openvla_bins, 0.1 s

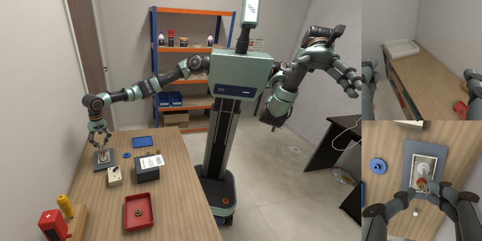R -419 119 924, -6 86 50, -83 24 -51, 16, tips 0 -17 146, 12 15 147, -12 16 147. L 334 -97 419, -43 69 -59, -90 -34 25, 126, tips 0 75 145, 12 -74 147, -12 -74 147. Base. Camera 724, 5 -85 -52

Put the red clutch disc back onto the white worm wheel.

127 130 132 128 130 128 33 128 128 128 128 128 128 128 128 128 128 128 128 128 128 128 255 128 128 128 128 128 128 128 128 128 128 128 128
